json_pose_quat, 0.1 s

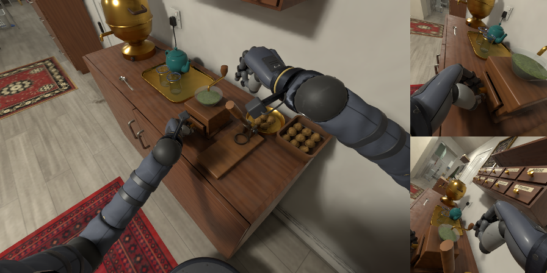R 566 -75 274, 59 32 -75, 66 35 67, 0, tips 21 44 81, 17 46 124, 6 44 74, -10 40 66, -22 39 60. L 601 71 37, 57 -54 -62, -68 -73 0, 10, tips 15 -34 124, 21 -61 125, 4 -57 124, -12 -55 122, -27 -56 109. Camera 138 -18 548, 64 5 -77, 6 -100 -2
{"right": {"position": [0.566, -0.075, 0.274], "rotation": [0.182, 0.482, 0.801, 0.306], "gripper": 0.000, "thumb": [0.021, 0.044, 0.081], "index": [0.017, 0.046, 0.124], "middle": [0.006, 0.044, 0.074], "ring": [-0.010, 0.040, 0.066], "little": [-0.022, 0.039, 0.060]}, "left": {"position": [0.601, 0.071, 0.037], "rotation": [0.161, 0.837, -0.328, 0.406], "gripper": 0.010, "thumb": [0.015, -0.034, 0.124], "index": [0.021, -0.061, 0.125], "middle": [0.004, -0.057, 0.124], "ring": [-0.012, -0.055, 0.122], "little": [-0.027, -0.056, 0.109]}}

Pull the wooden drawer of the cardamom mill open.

{"right": {"position": [0.566, -0.074, 0.274], "index": [0.017, 0.047, 0.125]}, "left": {"position": [0.587, 0.087, 0.037], "gripper": 0.000, "thumb": [0.017, -0.051, 0.118], "index": [0.020, -0.049, 0.122], "middle": [0.004, -0.054, 0.123], "little": [-0.027, -0.057, 0.109]}}
